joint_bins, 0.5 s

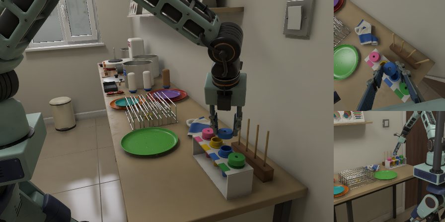R joints 28 41 9 86 25 50 -93, 621 -108 153, 25 36 -90, 83 -56 0, 43. Torso joints 360. Base. Camera 284 -669 466, 26 89 -37, 95 -30 -5

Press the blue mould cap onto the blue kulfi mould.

138 132 128 123 128 137 110 62 128 128 128 128
